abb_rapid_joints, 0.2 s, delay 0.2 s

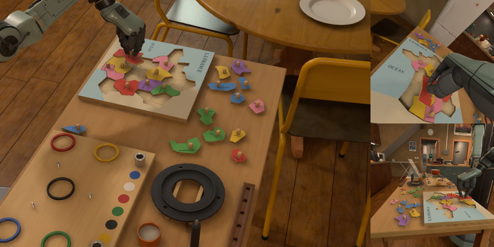R joints -58 15 89 -39 -95 73, 464 372 72, 3 -3 -100, 92 -38 3, 0, tips 19 42 148, 22 67 150, 8 54 76, -14 51 67. Torso joints 682. Base. Camera 690 -954 1019, -2 73 -68, 100 7 4
MoveAbsJ [-57.8,14.9,89.0,-38.6,-95.3,73.4], vmax, fine, tool0;
g_MoveTo 0.0;
Set_thumb [19.0,41.9,148.4];
Set_index [21.7,67.4,150.3];
Set_middle [8.4,53.5,76.1];
Set_ring [-13.8,51.4,67.4];
Set_torso [681.6];
Set_base [0.0,0.0,0.0];

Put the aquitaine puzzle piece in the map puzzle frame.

MoveAbsJ [-60.4,23.0,74.8,-39.1,-100.8,89.4], vmax, fine, tool0;
Set_thumb [20.3,51.5,145.8];
Set_index [23.1,56.7,146.6];
Set_middle [8.4,53.5,75.9];
Set_ring [-13.8,50.5,67.9];
